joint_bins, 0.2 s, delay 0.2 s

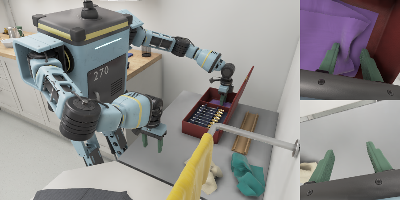R joints 91 28 -107 110 74 -73 -4, 366 -92 93, 1 0 -100, -100 0 -1, 60. L joints 69 51 -77 49 83 -70 -5, 498 535 24, -1 0 -100, 4 100 -1, 40. Torso joints 511. Base. Camera 747 -718 750, -45 73 -50, 86 51 -2

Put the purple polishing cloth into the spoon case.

128 128 128 128 128 128 128 140 128 128 128 127 128 128 127 92 128 128 128 128
